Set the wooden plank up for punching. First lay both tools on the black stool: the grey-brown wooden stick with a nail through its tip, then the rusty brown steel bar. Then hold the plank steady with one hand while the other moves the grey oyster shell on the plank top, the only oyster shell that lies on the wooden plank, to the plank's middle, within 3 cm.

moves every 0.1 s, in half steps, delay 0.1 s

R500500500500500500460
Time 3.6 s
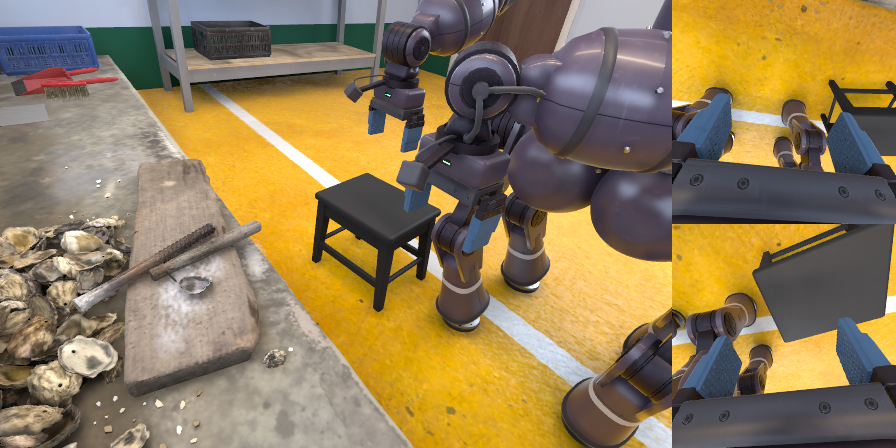C534 R533574434500600500444501583094e597490480 L539569350499600500444499583094e621516322

R491502496500500500460 L495498491
R478506490500498500460 L489494482
R457510483499496502500 L477490463
R437514474499496502465 L467486447
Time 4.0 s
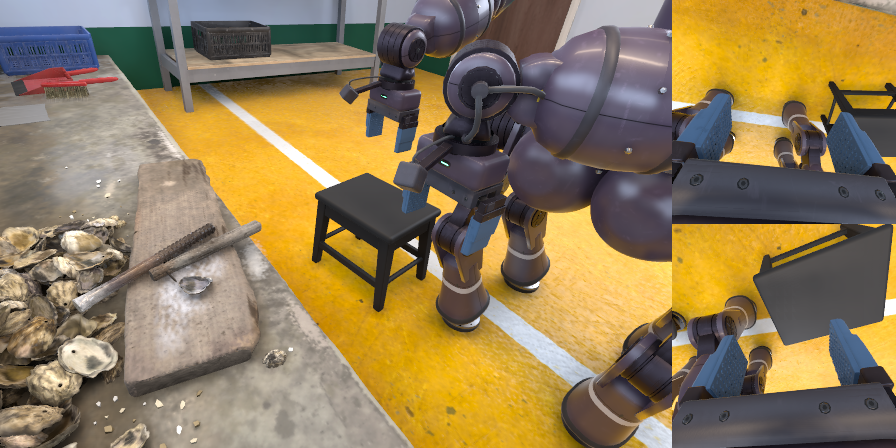C534 R530575433500600500443501582074e595491479 L537568347499600500444499583094e620516321

R419518465499494502500 L456482432
R410522461497492503500 L452480423
R407522462497492503500 L452476418
R407520462498494504500 L452476418
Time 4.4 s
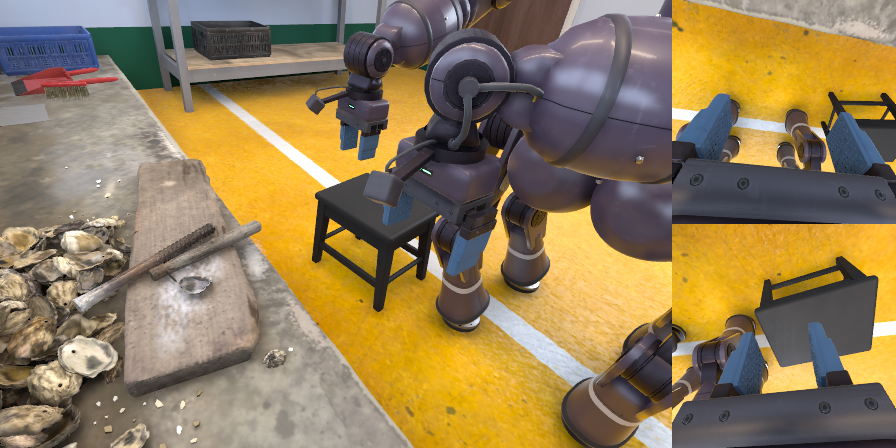C534 R513579425498600498439501579046e581498475 L528564333499600500444499583094e614515314

R407520462498494504500 L449478419e455484453
R408522460497494503500 L448478417
R406522459498492504500 L450476418
R406520459498492504500 L451476420
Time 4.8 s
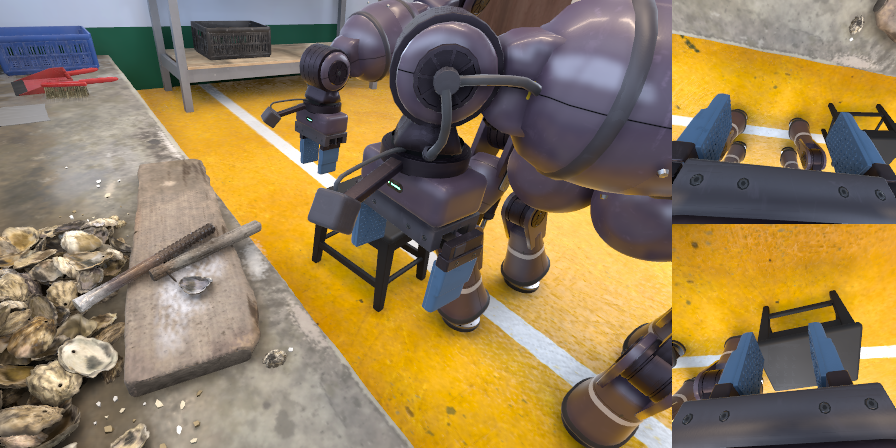C534 R493583417497600496435501576046e563505467 L517559315499600500444499583094e605511305

R408520460498492504500 L453478426
R407520462497494503500 L455480429
R408522460497494503500 L466486445
R406520461499492502500 L476490461
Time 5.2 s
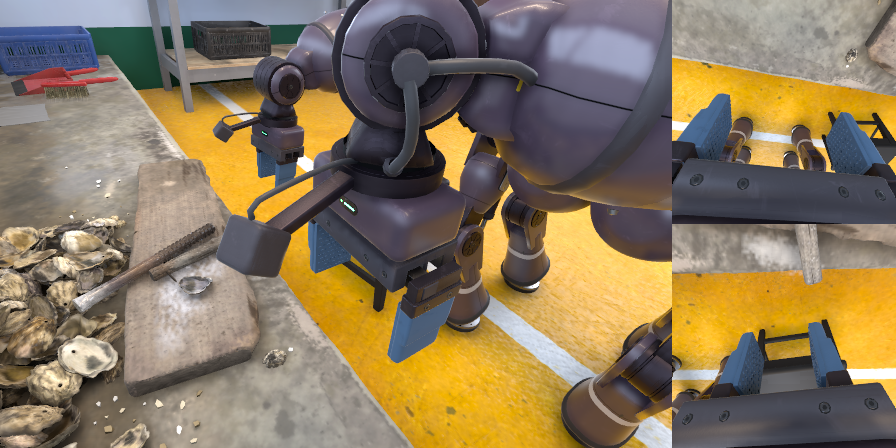C534 R473588409495600494431501573046e545507456 L507555299499600500444499583094e596507297

R411520464499492502500 L488494479
R417516464498494504500
R438514472498496504500
R456508480499496502500
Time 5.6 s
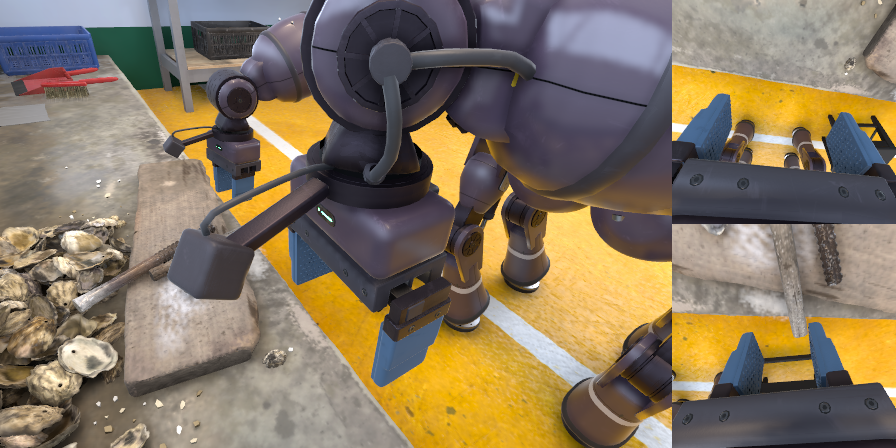C534 R455592401493600493428500569046e528506442 L505554296499600500444499583094e592505295

R477506492
R491502496
R498500499
hold
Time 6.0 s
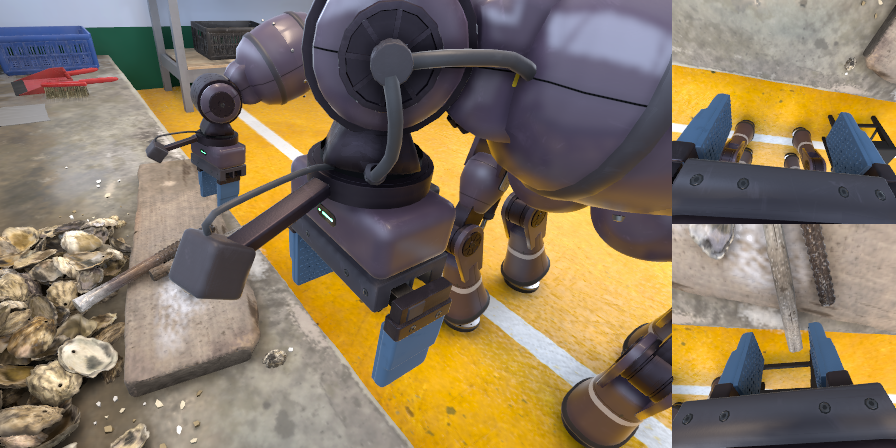C534 R451593399493599493427500568046e522505436 L505554296499600500444499583094e592505295

hold
R505512504e506510501 L504512502501500498500e501510503
R512532508501500498500e506528507 L506532505502500496500e501534512
R516552509502500496500e502546514 L510554507e504560520
R506556505e497550516 L505556504501500498500e504568520
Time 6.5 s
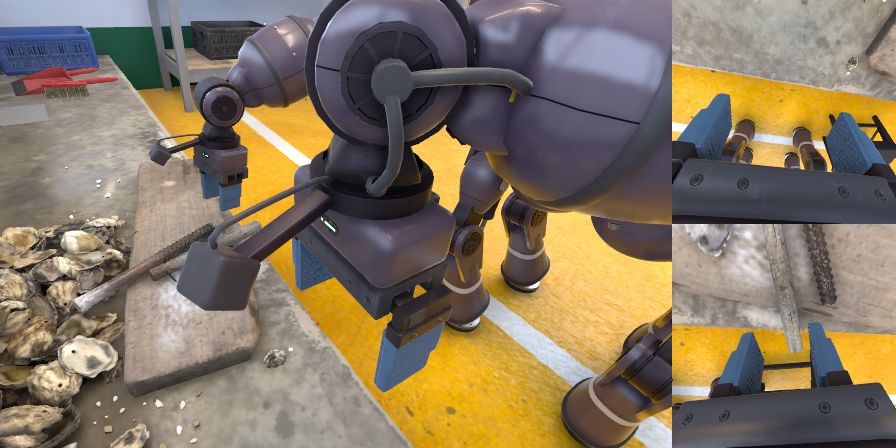C534 R452596400494600493427500568046e522507437 L506557296500600501444499583094e593507296

R496546498e492546512 L498544499e499562517
R490534493e491542511 L493532497499500502500e495556515
R486520492498500504500e492540518 L492520494498500504500e495554515
R486502492e493522516 L490502493498500504500e494534513
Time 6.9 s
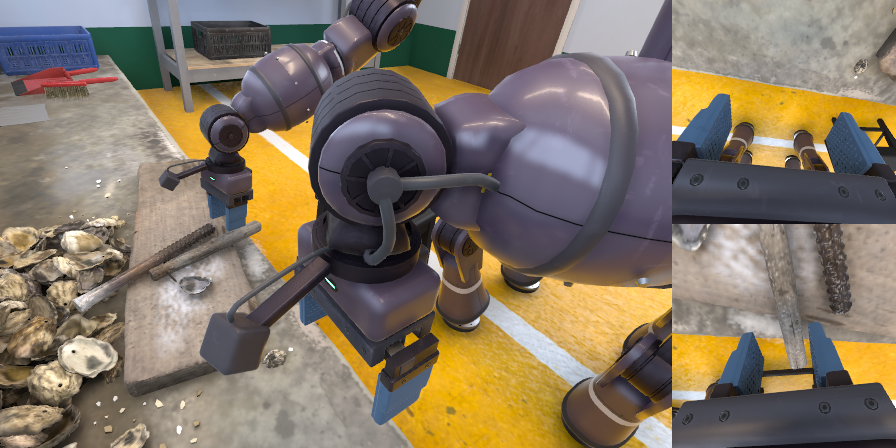C534 R453607401495600493427501568046e521517439 L506568297501600501444499583094e593521300

R490492493e494506508 L491490496e494510508
R494492495499500502500e496496500
hold
hold
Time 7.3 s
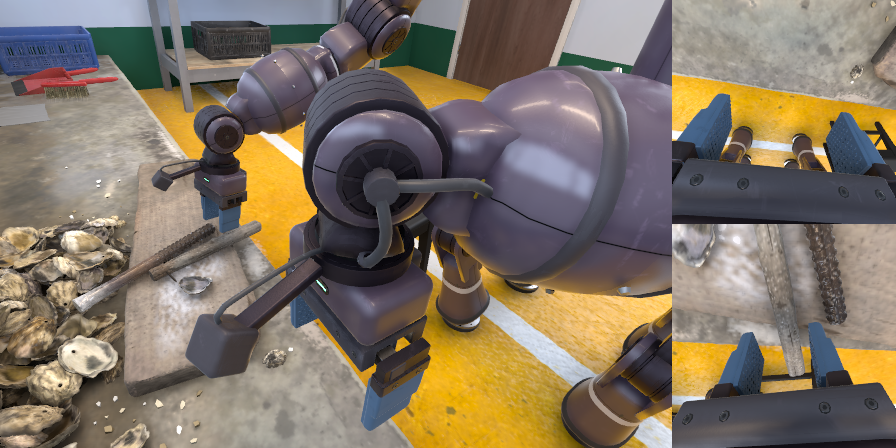C534 R450607399493599493427500568046e520520442 L505567296499600501444499583094e592525301

hold
R500506500
R498512499
R497512497
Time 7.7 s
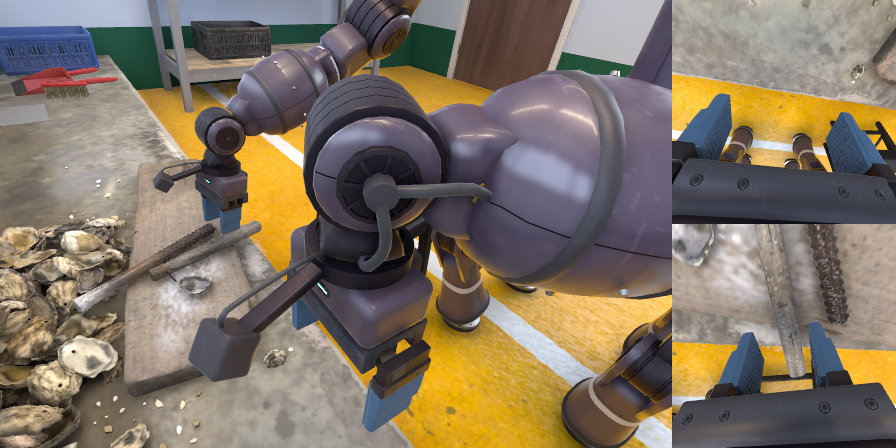C534 R450607399493599493427500568046e520520441 L505567296499600501444499583094e592525302

R497510497
R498512499
R498512499
R496512498
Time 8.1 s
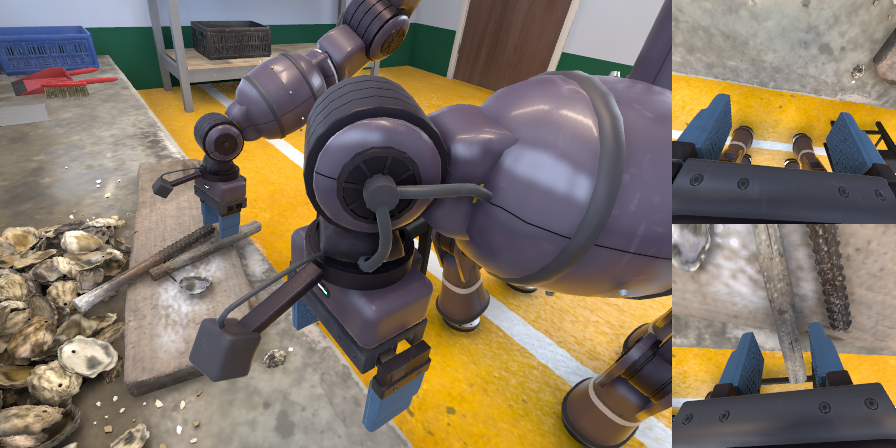C534 R450610399493599493427500568046e518520439 L505567296499600501444499583094e592525302

R495510498
R496510498
R498512499
R496512498
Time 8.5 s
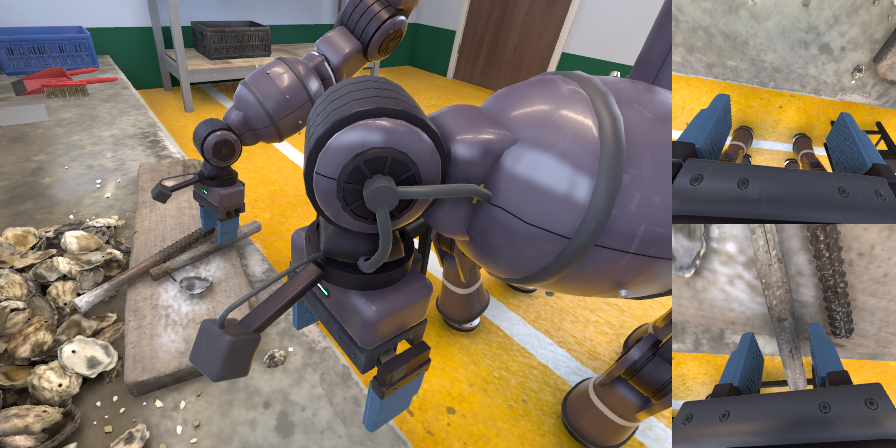C534 R449612398493599493427500568046e517520437 L505567296499600501444499583094e592525302

R497512497
R497510497
R499510497498500499500
R496512498
